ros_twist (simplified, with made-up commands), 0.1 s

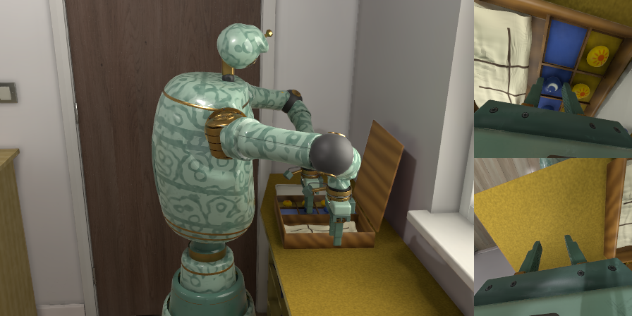R 369 -215 138, 0 1 -100, 0 100 1, 46. L 359 161 53, 0 1 -100, 0 100 1, 37. Base. Camera 55 -1457 808, 3 94 -33, 100 -3 0

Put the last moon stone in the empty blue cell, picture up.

right_twist: {linear: {x: 0.000, y: 0.000, z: 0.000}, angular: {x: 0.00, y: 0.00, z: 0.00}}
right_gripper: {position: 0.046}
left_twist: {linear: {x: 0.005, y: -0.002, z: 0.050}, angular: {x: 0.00, y: 0.00, z: 0.00}}
left_gripper: {position: 0.037}
cmd_vel: {linear: {x: 0.000, y: 0.000}, angular: {z: 0.00}}
